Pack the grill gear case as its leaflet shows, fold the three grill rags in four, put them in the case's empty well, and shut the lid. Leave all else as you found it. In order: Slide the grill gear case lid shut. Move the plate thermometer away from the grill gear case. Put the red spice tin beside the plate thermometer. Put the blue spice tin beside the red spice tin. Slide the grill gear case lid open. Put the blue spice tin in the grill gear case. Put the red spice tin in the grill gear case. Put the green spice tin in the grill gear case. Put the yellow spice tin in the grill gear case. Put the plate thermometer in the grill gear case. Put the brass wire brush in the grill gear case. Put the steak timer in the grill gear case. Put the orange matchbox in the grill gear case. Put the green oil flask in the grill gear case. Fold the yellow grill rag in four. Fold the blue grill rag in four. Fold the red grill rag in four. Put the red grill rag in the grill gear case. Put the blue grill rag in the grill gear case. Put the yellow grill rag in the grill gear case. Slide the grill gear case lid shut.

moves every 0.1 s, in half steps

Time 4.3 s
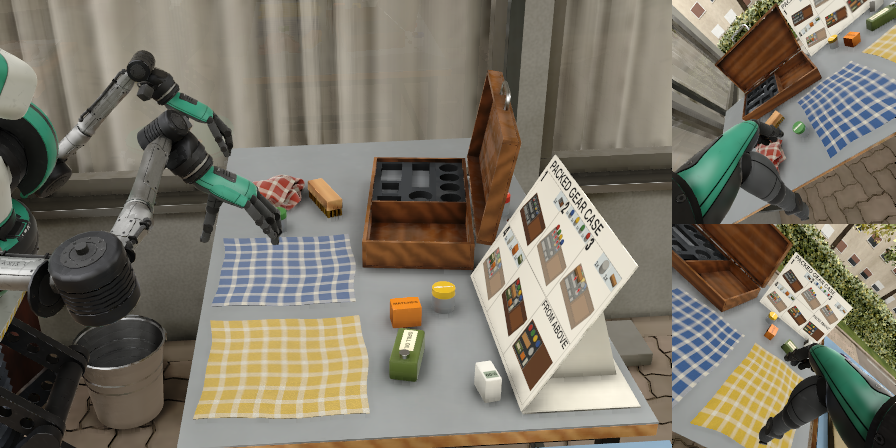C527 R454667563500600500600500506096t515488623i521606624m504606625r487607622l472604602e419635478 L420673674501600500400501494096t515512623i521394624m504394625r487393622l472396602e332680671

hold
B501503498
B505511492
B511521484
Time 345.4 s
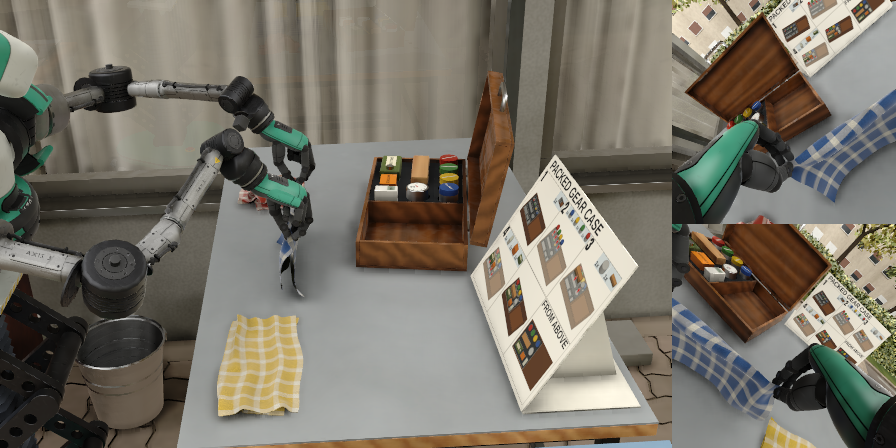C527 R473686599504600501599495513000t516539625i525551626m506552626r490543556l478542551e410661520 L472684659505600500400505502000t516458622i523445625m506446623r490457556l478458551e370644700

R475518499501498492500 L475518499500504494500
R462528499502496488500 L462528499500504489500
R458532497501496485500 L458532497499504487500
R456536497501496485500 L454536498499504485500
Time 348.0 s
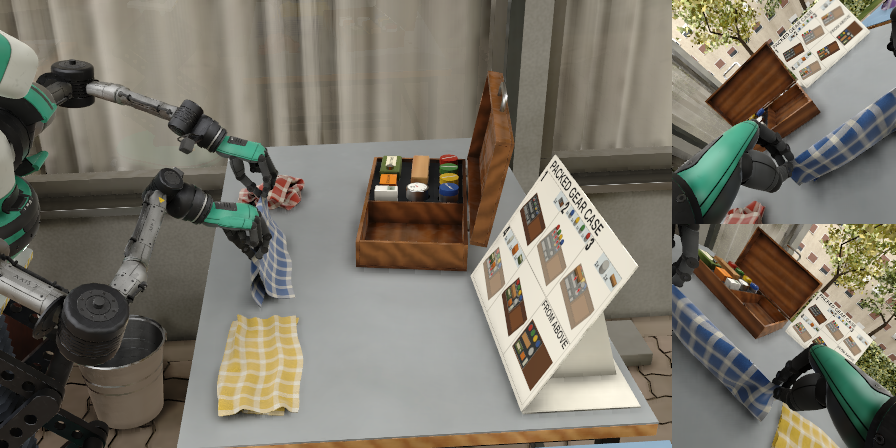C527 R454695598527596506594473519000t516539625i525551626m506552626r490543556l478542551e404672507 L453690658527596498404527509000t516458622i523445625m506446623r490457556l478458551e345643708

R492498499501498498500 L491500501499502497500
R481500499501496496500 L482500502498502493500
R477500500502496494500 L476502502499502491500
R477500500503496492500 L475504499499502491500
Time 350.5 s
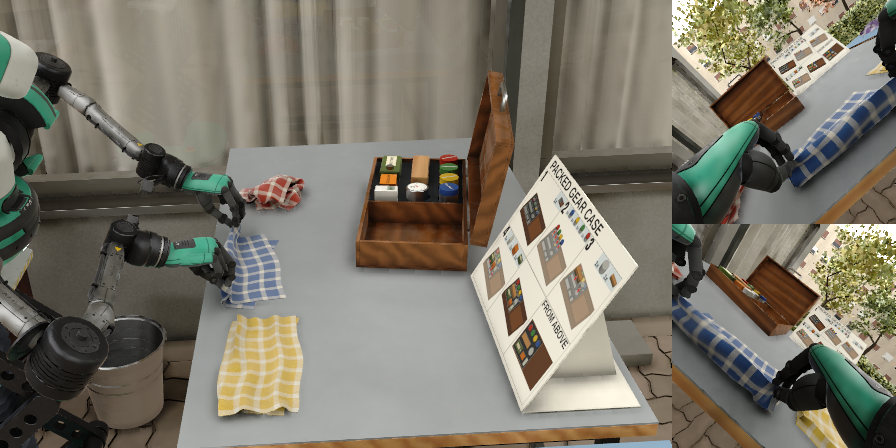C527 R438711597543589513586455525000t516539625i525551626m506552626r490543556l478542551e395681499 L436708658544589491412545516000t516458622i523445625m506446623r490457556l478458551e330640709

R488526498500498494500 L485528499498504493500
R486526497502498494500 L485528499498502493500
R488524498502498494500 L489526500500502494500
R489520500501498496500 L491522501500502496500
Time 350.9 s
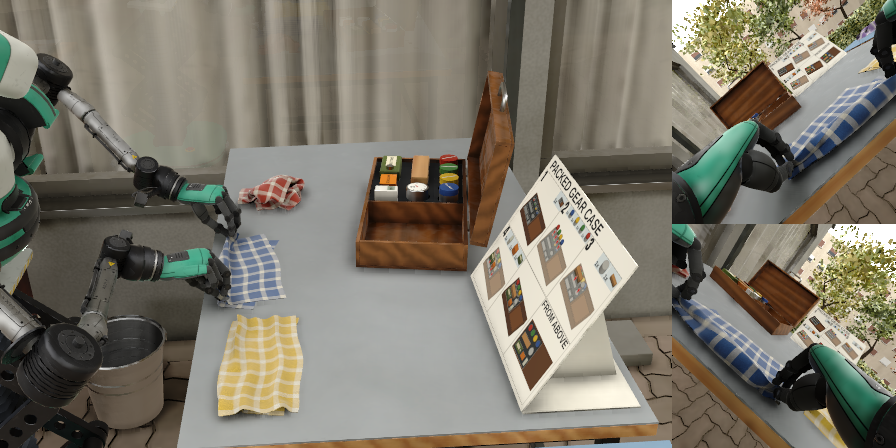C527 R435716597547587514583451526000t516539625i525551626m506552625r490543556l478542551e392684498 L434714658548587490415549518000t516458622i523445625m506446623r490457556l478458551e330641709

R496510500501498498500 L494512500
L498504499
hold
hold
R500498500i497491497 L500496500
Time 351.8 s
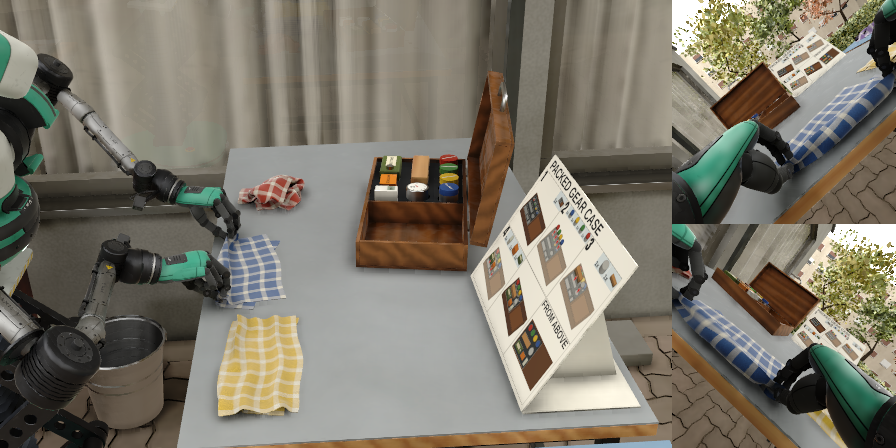C527 R435717597548587515582450526003t515538624i524555626m506557624r490541561l479539554e392684497 L433715658549587489415550518008t515463623i523441625m506440624r490459560l478460555e330641709

Ri500512499m500509501r500500502 Lt500509502i500493501
Rt500495500i500507500r500500502l500500502 Li500498500m500498500r500500502l500500502
Rr500500502l500500502 Lr500500502l500500501
Rm500499500r500500502
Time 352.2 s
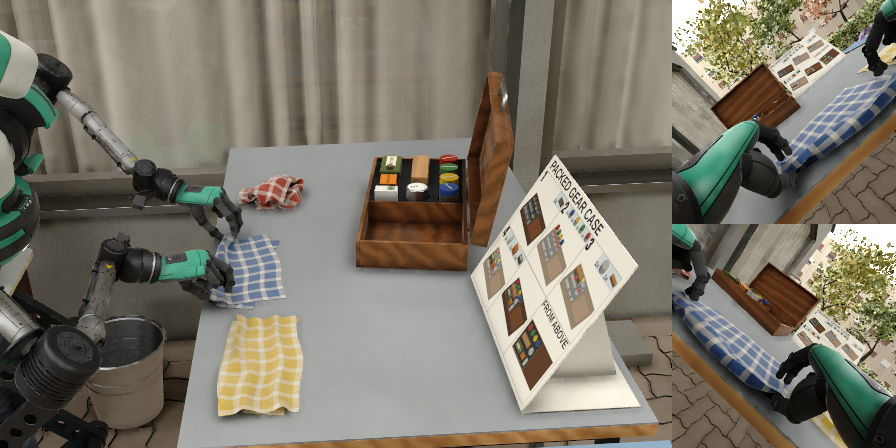C527 R435716597548587515582450526023t515528624i524566625m506566625r490541564l479539559e392684497 L433714658549587489415550518022t515472625i524435625m506435625r490459566l478461559e330640709

Ri500499500r500500502
Rr500500502
hold
R498500499t500499500i500502500m500502500 L498500499t500502499i500498500m500498500
R488498498 L488498498
R477496498t500497500i500503500m500504500 L477494498t500502500m500498500
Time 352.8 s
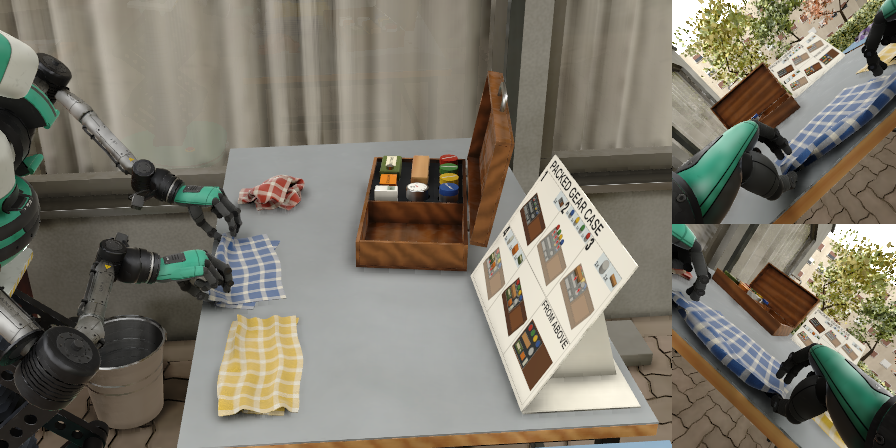C527 R433716597548587515582450526025t515527624i524567625m506567625r490541566l479539560e392684497 L431714657549587489415550518025t515473624i524433625m506433625r490459566l478461559e329640709

R471490498499500502500t500496500i500503500m500504500 L471488498t500503500i500497500m500496500
R475482499499500504500t500497500m500503500 L473484499500500504500t500503500i500497500e467490496
R489470500497500509500t500495500i500505500m500504500 L489474500502498511500t500505500i500495500m500495500
R504460501494500515500t500498500i500503500m500502500e523480508 L504462500503496516500t500502500i500498500m500498500
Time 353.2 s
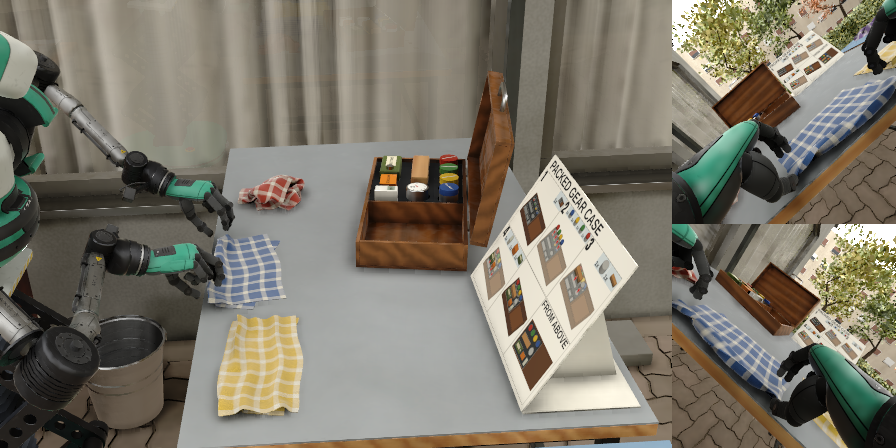C527 R429712597544589514585454527034t515522624i524571625m506571625r490541566l479539560e392684497 L428710657545589491413546518034t515477624i524429625m506429625r490459566l478461559e323638708

R516458502493502519500t500495500i500505500m500505500e527474512 L511460498504496518500t500505500i500495500m500495500
R520462503495502519500t500498500i500502500m500502500 L516464502504496518500t500502500i500498500m500498500
R528472506495504519500t500496500i500504500m500504500 L519472501504496518500t500505500i500496500m500496500
R535482509495506519500i500502500m500502500 L521480501503496520500t500502500m500498500
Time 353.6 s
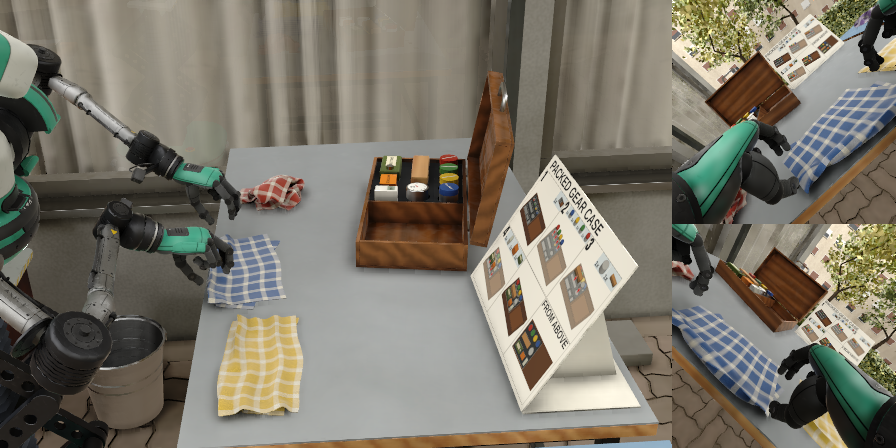C527 R434705597531595509591467527041t515519624i524575625m506575625r490541566l479539560e397680500 L431703658533594495407534516041t515481624i524425625m507425625r490459566l478461559e326634708

R543490510496506518500t500497500i500502500m500502500 L525490503501494520500t500503500i500497500m500498500
R549498512496508518500m500501500 L530498505501492520500
R551502512496508518500 L532504505502492518500i500499500
R553504513496508516500i500501500m500501500e519486535 L532506505502494518500m500499500
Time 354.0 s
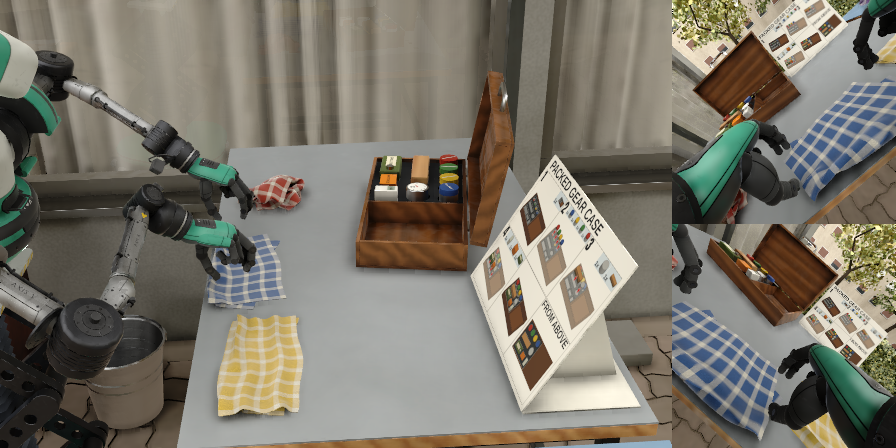C527 R443705600519598505595480523045t515517624i524576625m506577625r490541566l479539560e400678507 L436703659520598497403521512045t515483624i524423625m507424625r490459566l478461559e333638709

R553504513498510516500e519484535 L532506505502492518500
R553504513498510516500 L532504505502492518500
R551504512496508516500 L530506505502492518500
R549506512496508516500 L530506505503494516500
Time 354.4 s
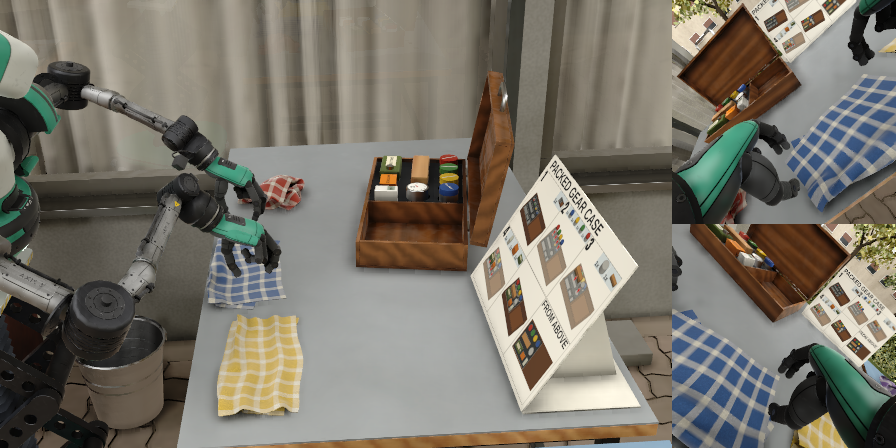C527 R453707602507600502598492517045t515517624i524577625m506577625r490541566l479539560e404675514 L442705660508600499401508507045t515483624i524423625m507423625r490459566l478461559e342644708

R539504510498508512500 L524504505501494513500
R528502506499506508500 L516502504501496509500
R514500503499502504500 L508500501
hold
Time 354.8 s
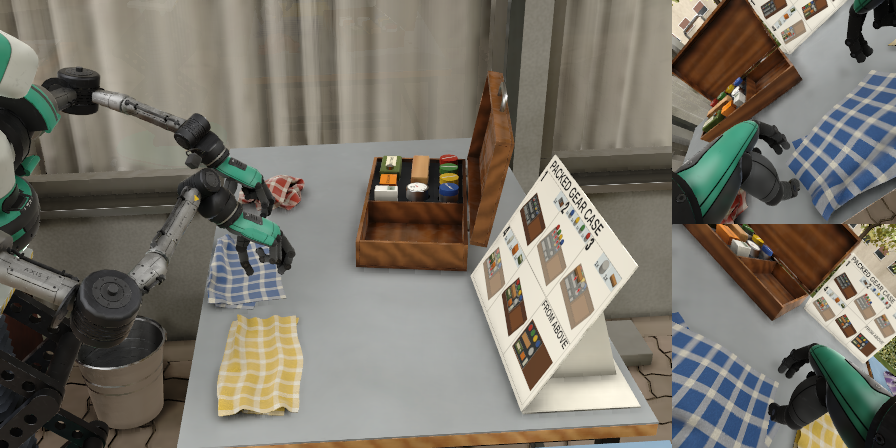C527 R458707603502600500599498513045t515517624i524577625m506577625r490541566l479539560e405674520 L445706661502600500400502505045t515483624i524423625m507423625r490459566l478461559e348647707

hold
hold
R500506500500498500500 L500506500502494501500
R500512500 L501512503502488501500
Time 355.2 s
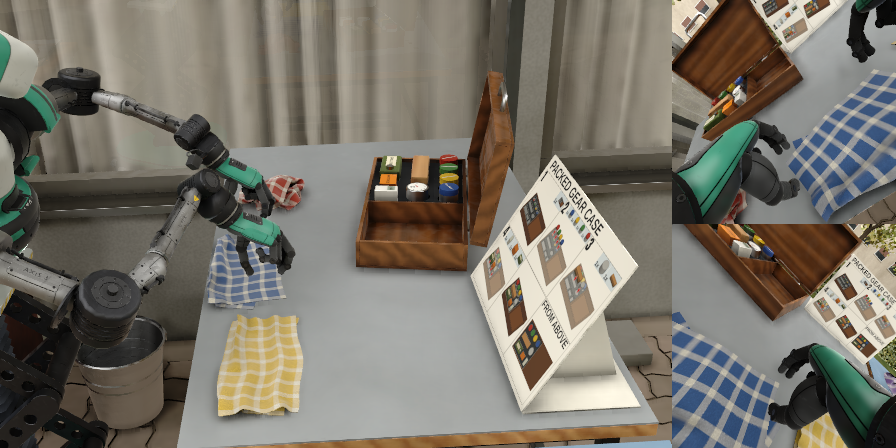C527 R458708603502600500599498514045t515517624i524577625m506577625r490541566l479539560e405674520 L445706661502600500400502502045t515483624i524423625m507423625r490459566l478461559e348647707

R500518500500496500500 L501518503499486502500
R500520500500494500500 L501520503500484500500
R500522500500492500500 L502522501500484500500
R499522502500492500500 L502522501502484501500
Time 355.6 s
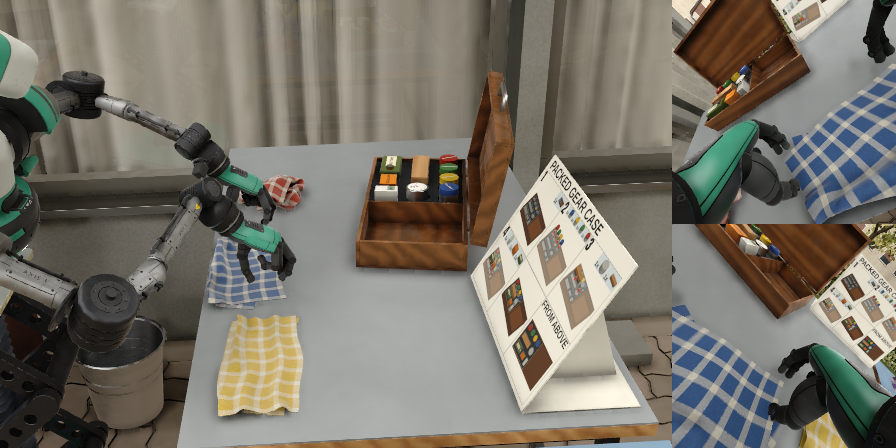C527 R458712603502600500598498518045t515517624i524577625m506577625r490541566l479539560e404675519 L446710661502600500400502491045t515483624i524423625m507423625r490459566l478461559e350649707

R500524500500492500500 L503520503501484503500
R500524500499494502500 L501520503499484502500
R500520500499494502500 L502520501500484500500
R499518502500494500500 L501520503502484501500
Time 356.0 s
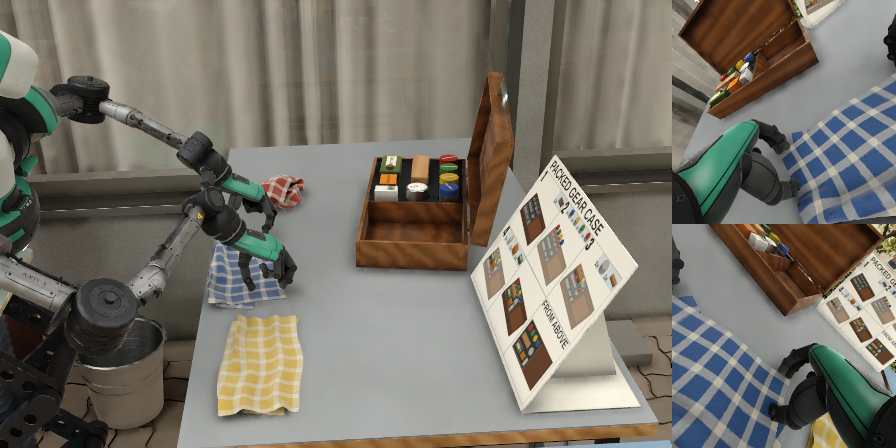C527 R458717604501600500597499523045t515517624i524577625m506577625r490541566l479539560e404676518 L446715662501600500402501479045t515483624i524423625m507423625r490459566l478461559e352652706

R500514500 L501518503502486501500
R500510500500496500500 L502514501500488500500
R500506500
L500502500
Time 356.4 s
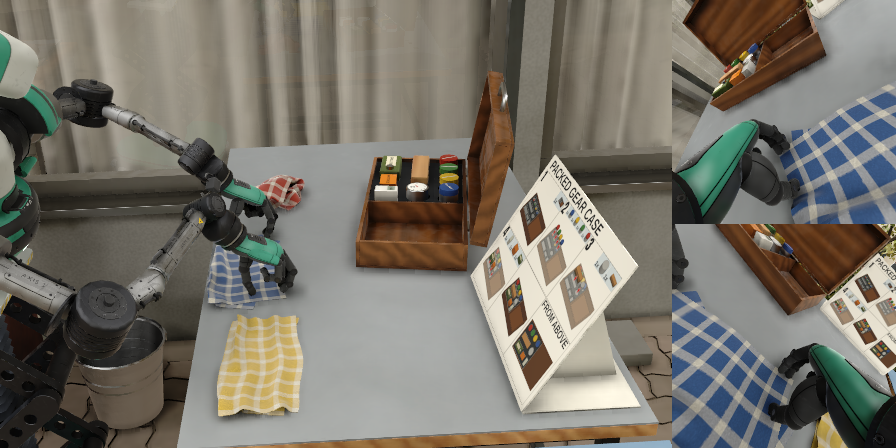C527 R458719604501600500597499525045t515517624i524577625m506577625r490541566l479539560e403677518 L446717662500600500404501473045t515483624i524423625m507423625r490459566l478461559e354654705

hold
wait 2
R500502500 L500502500
R500504500 L500504500
R500506500 L498506499
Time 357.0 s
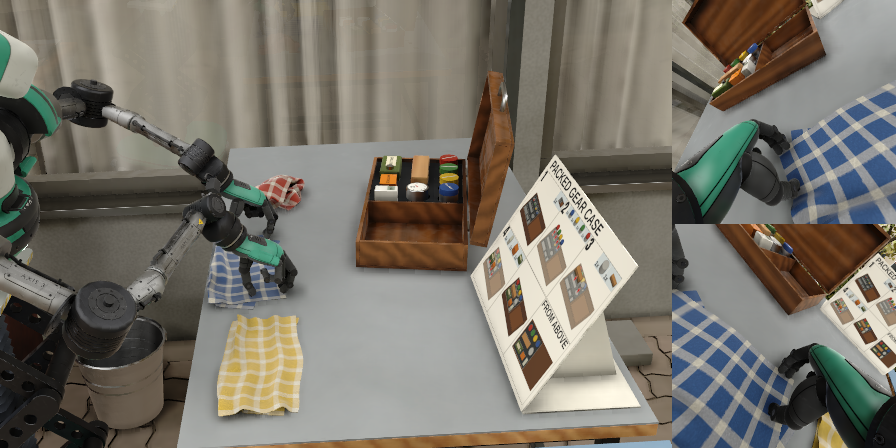C527 R458719604501600500597499525045t515517624i524577625m506577625r490541566l479539560e403677518 L446718662501600500404501473045t515483624i524423625m507423625r490459566l478461559e354654705

R500506500 L498506499
L500508500t500501500
hold
L500506500i500499500
R500506500t501499501
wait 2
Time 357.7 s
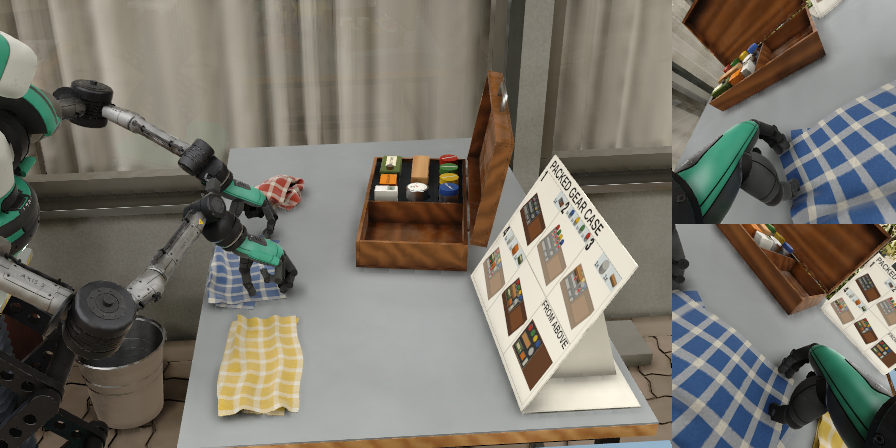C527 R458719604501600500597499525045t514517625i524577625m506577625r490541566l479539560e403677518 L446718662501600500404501473046t515483624i524423625m507423625r490459566l478461559e354654705

Lt501502501
Rt502498500
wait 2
Rt501505500i500495500m500495500 Lt501495500i500505500m500505500
hold
R500504500i500495500m500495500 L499504502t500495500i500505500m500505500
Rt501505500i500495500m500495500 Lt500495500i500505500m500505500
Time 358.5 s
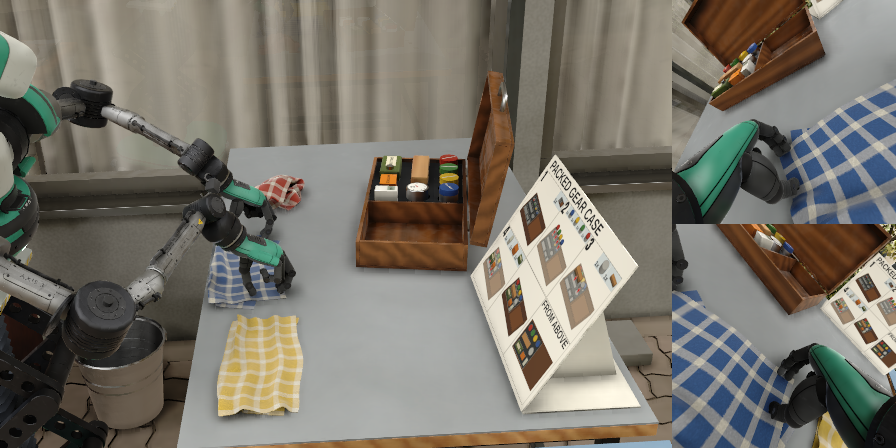C527 R458719604500600500597500526038t515519624i524572625m506572625r490541566l479539560e403678518 L446718662500600500404500473039t515481625i524427625m507428625r490459566l478461559e354654705

Rt500505500i500495500m500495500 L502506501t500495500i500505500m500505500
Ri500495500m500495500 Lt500495500i500505500m500505500
Rt500505500i500495500m500495500 Lt500494500i500505500m500505500
Rt500506500i500495500m500495500 Lt501493500i500505500m500505500
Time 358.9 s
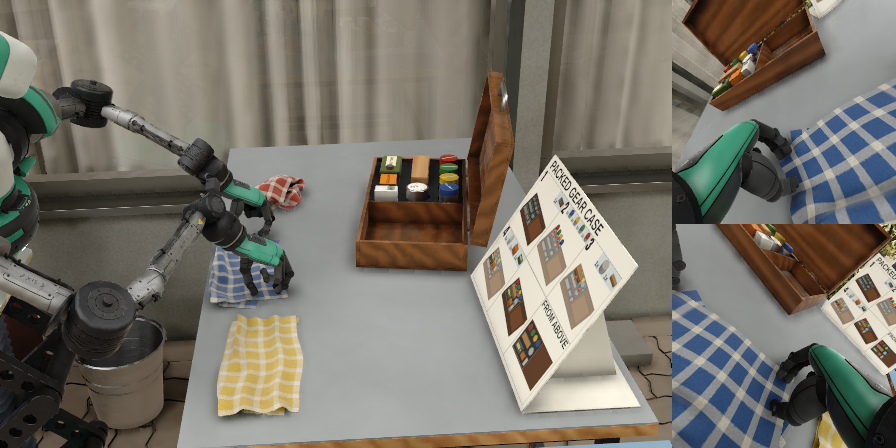C527 R458719604501600500597499525029t515522625i524566625m506567625r490541566l479539560e403678518 L446717662500600500404500473030t514478625i524433625m507434625r490459566l478461559e354654705

Ri500495500m500495500 Lt501493500i500505500m500505500
Rt500506500i500495500m500495500 Lt501492499i500505500m500505500
Rt501506500i500495500m500495500 Lt501492499i500505500m500505500
Rt501507500i500495500m500495500 L499504502t500493499i500506500m500505500
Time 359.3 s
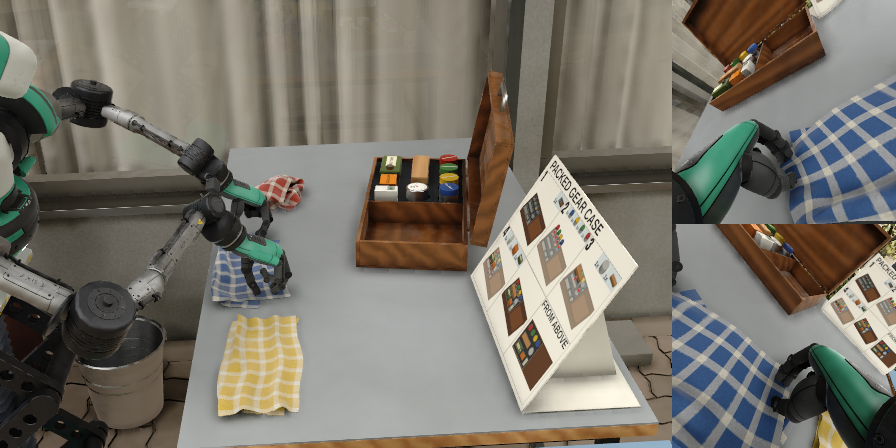C527 R458719604501600500597499525018t514527625i524560625m506560625r490541566l479539560e403678518 L446717662500600500404500473018t515472625i524439626m507440625r490459566l478461559e354654705

Rt501507500i500495500m500495500 Lt500494500i500506500m500505500
Rt500507500i500495500m500495500 L502506501t500495500i500506500m500505500
Rt500507499i500494500m500495500 Lt500495500i500506500m500505500
Rt500507499i500494500m500495500 Lt500494500i500506500m500505500
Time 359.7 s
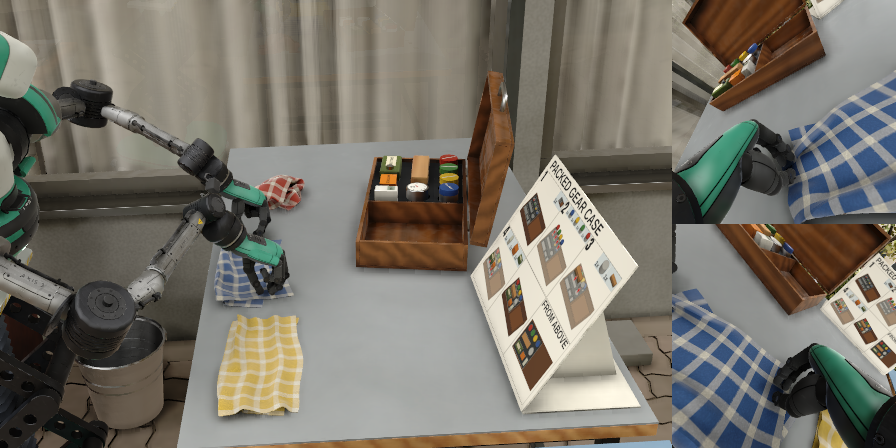C527 R458719604501600500597499525005t515534625i524554626m506554626r490541566l479539560e403678518 L446717662501600500404501473008t514468625i524446626m507446626r490459566l478461559e354654705

Rt500507500i500494500m500495500 Lt501493500i500507499m500506500
Rt500505500i500494499m500494500 Lt501496499i499507498m500506499
Rt500506500 L499506502t501493499i499504499m500502499
Rt500508499 Lt501488497i498505498m499505497r500500499l501500499
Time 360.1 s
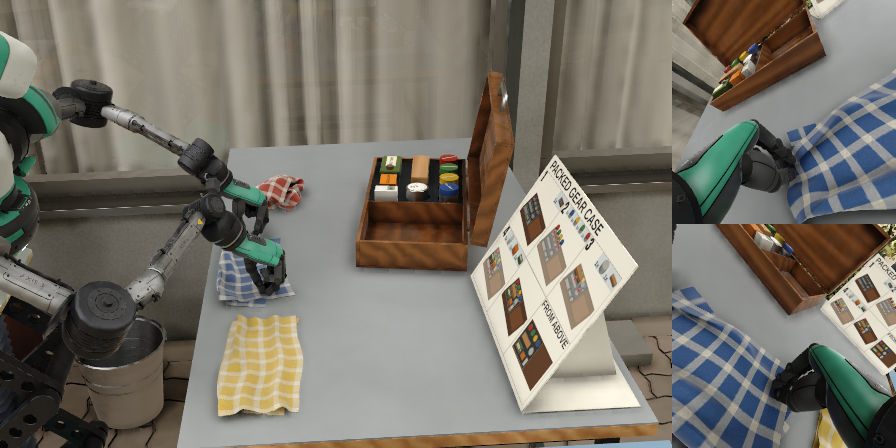C527 R458719604501600500597499525000t515539625i524548625m506549626r490541566l479539560e403678518 L446717662501600500404501473002t514467625i524451625m507450626r490459566l478461559e354654705

Rm500498499 Lt501485496i498506498m499505497r500500497l501500497
R501506498i499500500 L500506500
Rt501507497i498497499m500496498r500500499l500500499 Lm499505498r500500497
Rt501511496i498495498m499494497r500500497l500500497 Lr500500497l501499497
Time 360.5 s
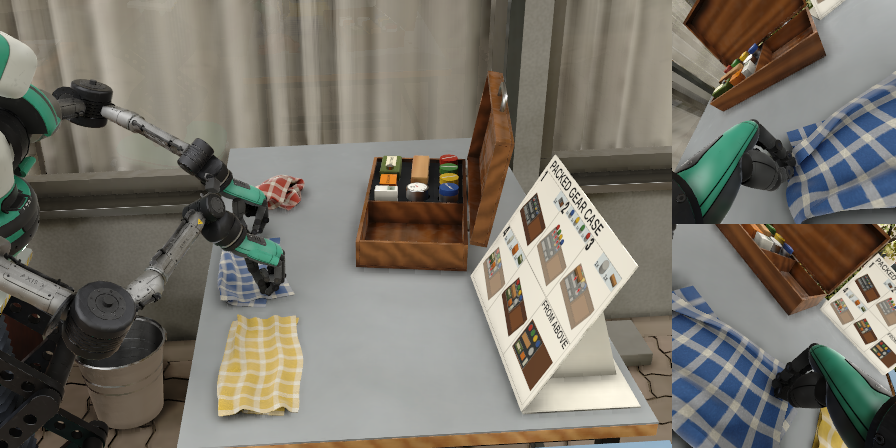C527 R458719604501600500597499526000t515542625i524550626m507548626r490541566l479539560e403678518 L446717662501600500404501473000t513463625i523454624m506450625r490460563l479461557e354654705

Rl501500497
Rr500500497 Lr500500497
Rr500500497l501501498 Lr500500497l500500498
Rl501500498 Ll500500498
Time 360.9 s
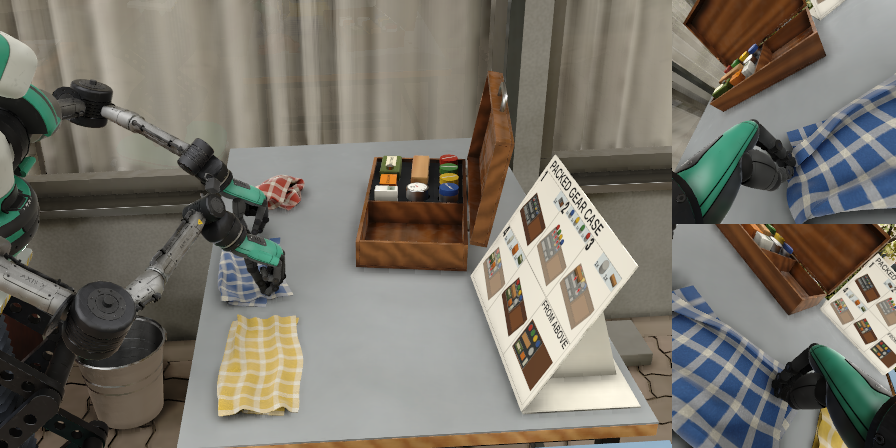C527 R458719604501600500597499526000t515542625i524548625m506547626r490540562l479540557e403678518 L446717662501600500404501473000t513463625i523454624m506450626r490460560l479460554e354654705

Rr500500497l500500498 Lr500499497l500500498
Rr500500497l500500498 Ll500499498
Rl500500498
Rr500501497l500501498 Lr499499499
Rl500501498 Ll500499500
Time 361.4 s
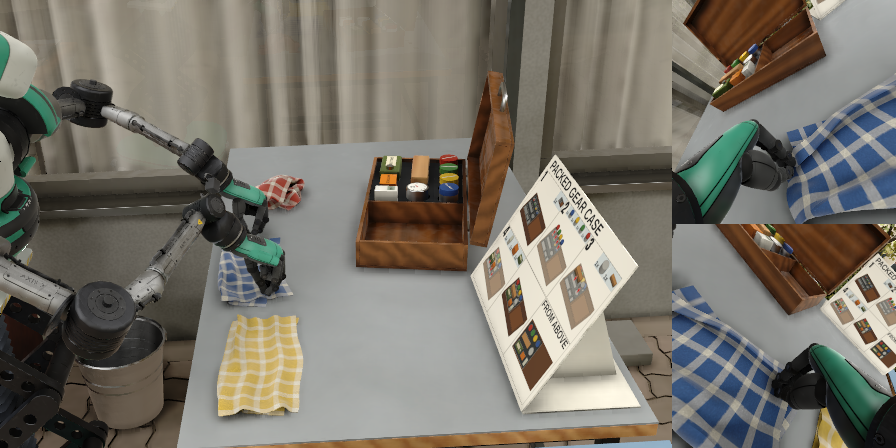C527 R458719604501600500597499526000t515542625i525548625m506547626r490541558l479540553e403678518 L446717662501600500404501473000t513463625i523454624m506450626r490458557l479459551e354654705

R502502501 L500502500r499499499
R500496500r499501499l500501499 L500496500r500499499
R500490500l500501499 L499490502
R501486498r500501499 L499488502
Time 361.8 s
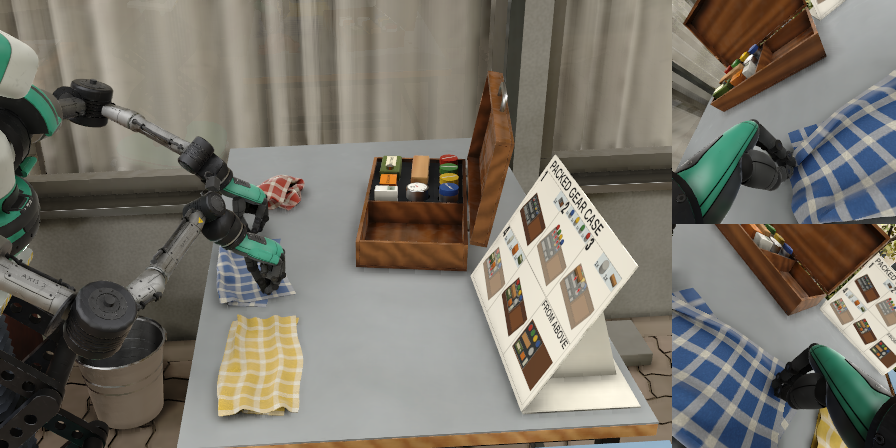C527 R458718604501600500597499525000t516542625i525549625m506547626r490542556l478542551e403677518 L446716662500600500404501473000t514461624i523455624m506450626r490457556l478458551e354653705

R500488500r500502499 L500488500
R500494500
hold
Rt500502499i499501500m500503499r500499502l501499502
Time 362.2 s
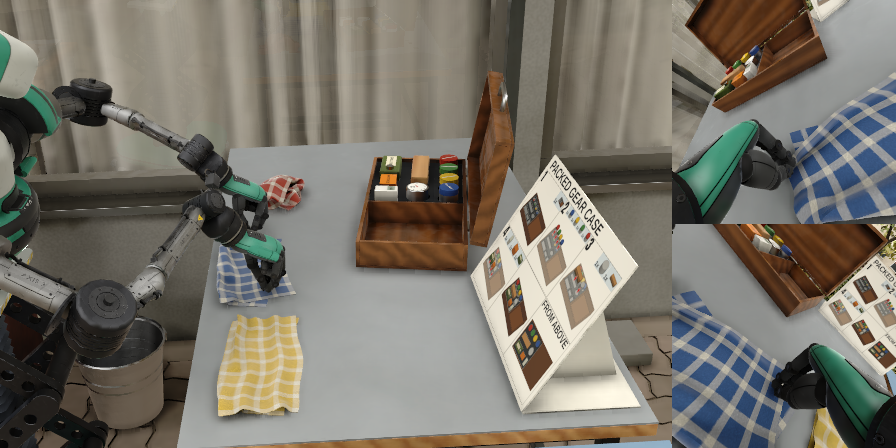C527 R458717604501600500597499525000t516542625i525549625m506547626r490543556l478542551e403677518 L446715662501600500404501473000t514460624i523454624m506450626r490457556l478458551e353653705

Rr500498505l501498504 Lm500506497
Rt500503499m500502499r500498507l501498505
Rt500508498i499497499m500498499r500499505
Rt500506498i499497499r500500499l500501500
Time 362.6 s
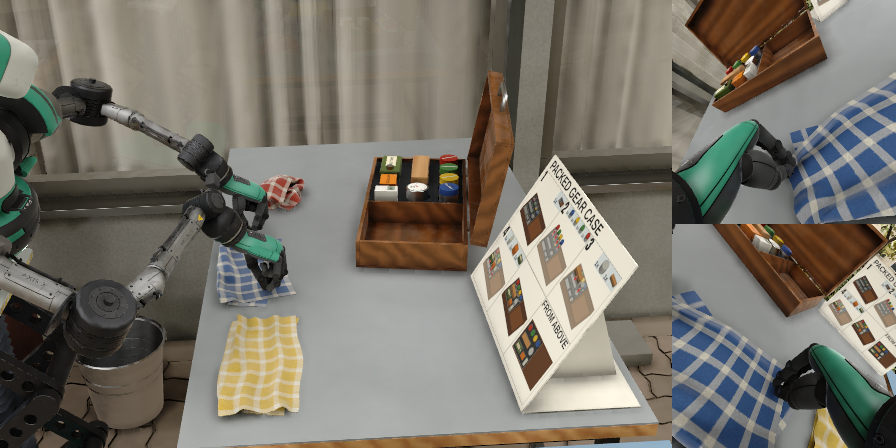C527 R458717604501600500597499525000t516543625i524551626m506550625r490541562l479540556e403677518 L446715662501600500404501473000t514460624i523454624m507450626r490457556l478458551e353653705

Rt500504499m500498500r500500498l500501499
Rt500503499i499498499m500499500r500500499
Rt500503499r500500502l500499501
Rt500503499m500499499l500499502
Rr500500502
hold
Rt500504498i499497499l501500500
hold
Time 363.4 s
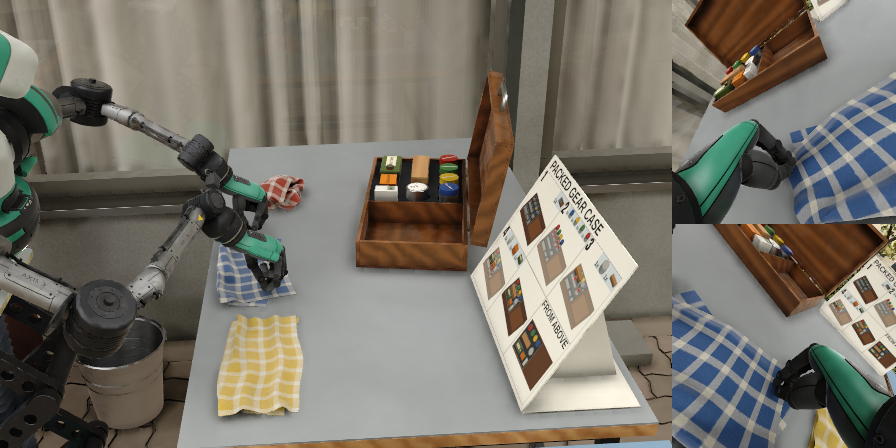C527 R458717604501600500597499525000t516543624i524551626m506550625r490541563l479540557e403677518 L446715662501600500404501473000t514459624i523454624m506452625r490457556l478458551e354653705

Rr500500499
Rt500505499m500498499l500500499
R500498500t500504499m500499499 L500498500m499503498
R504492500t500495501i501507501m501508501l501500500 L500494500t501502500i502493502m500493501r500501502l500500501
R508488501t500476501i503523502m500523502r500500502l500500502 L500488500t501520502i503476504m501479502r500502506l501503503
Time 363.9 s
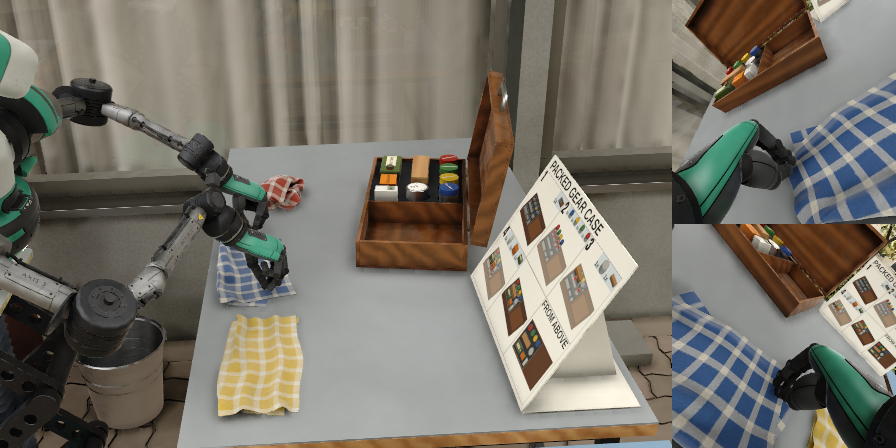C527 R459716604501600500597499525000t515541625i524554626m507554625r490541562l479540556e403677518 L447714662501600500404501473000t514460624i524451625m506449625r490458557l478458552e354653705

R512488502t499465501i501530501m501534501r500499503 L498486499t501533501i502465502m501467502l501502507
R511490504t500469499i499524499m499526499r500499503 L498488499t500531500i499468499m500468499
Ri498517498m500517499r500500502l500500502 Li497483498r500500502l500500504
Rt500493499 Li498490498r500500502
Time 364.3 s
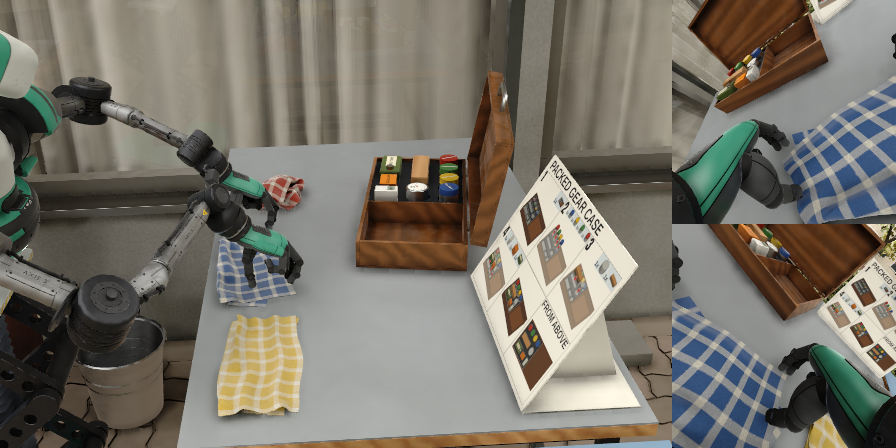C527 R461715604501600500597499525062t515508624i524584626m506585625r490540565l478540559e404676519 L446713662501600500404501473062t515492625i524417626m506414625r490459562l479461558e353652705

Rm500504500r500500501 Lr500500502l500500502
R500498500 Lm500499500r500500502
Lr500500502
Lr500500502
R498502499t500501500i500499500m500499500 Lt500499500i500501500
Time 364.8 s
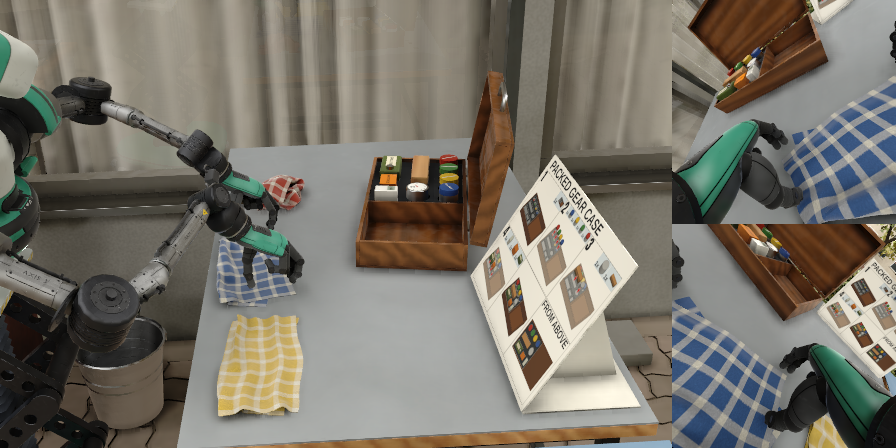C527 R461714604501600500597499525066t515506625i524587625m506588625r490540566l478540559e404675519 L446713662501600500404501473067t515494624i524413625m506413625r490460566l479461560e353652705

R497510501i499500500 L494508500
R495518502502500501500t500500499 L485518501t500498500
R494520504t500501500 L480522501t500499500m500501500
R494518504 L483518500
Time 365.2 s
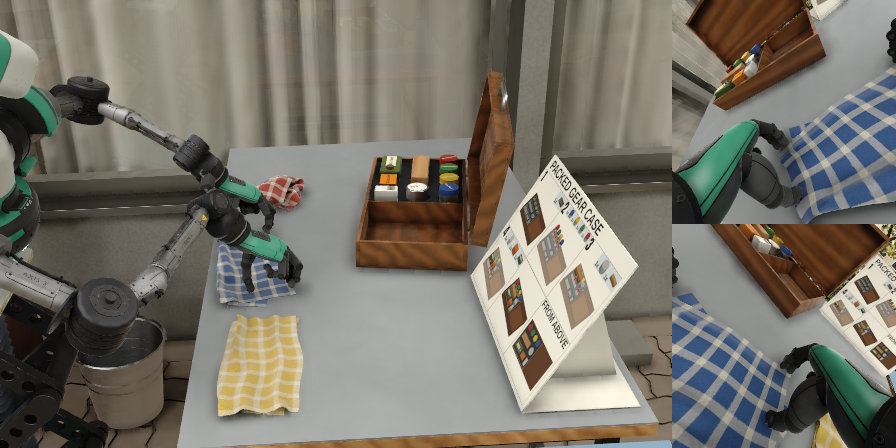C527 R460718605500600501597499525064t515507624i523586625m506587625r490540566l478540559e403677519 L444716662501600501404501473065t515493624i524413625m506413625r490460566l479461560e352652706

R495512502501500498500i501500500 L491512501
hold
L500500500
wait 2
R500500500 L500502500
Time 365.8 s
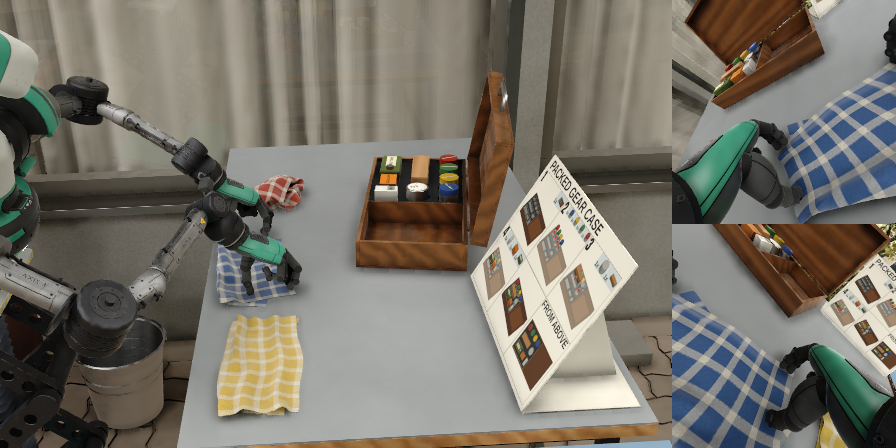C527 R459719605501600501597499525064t515508625i524586625m506587625r490540566l478540559e403678519 L443717662501600500404501473064t515493624i524413625m506414625r490460566l479461560e351652706

R500502500 L500504500
R500506500 L498506499
R500506500 L498506499
R500506500 L500506500
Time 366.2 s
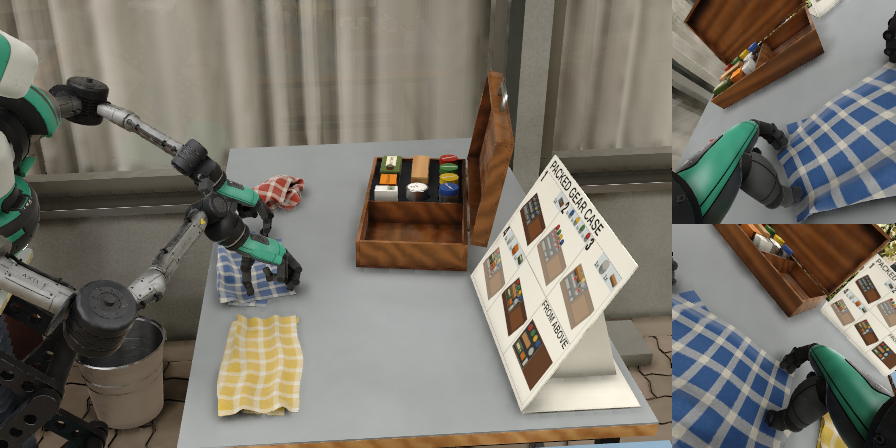C527 R460719605501600501597499525064t515508625i524586625m506587625r490540566l478540559e403678519 L443718662501600500404501473064t515492624i524413625m506414625r490460566l479461560e351653706

hold
Rt500499500 L500508500
Lt501500500
hold
R500506500
hold
Rt501499500 Lt501500501
Rt501502500i500497500m500497500 Lt501496500i500503500m500503500
Rt500504500i500495500m500495500 L499506502t501494500i500505500m500505500
Rt500505500m500495500 Lt501495500i500505500
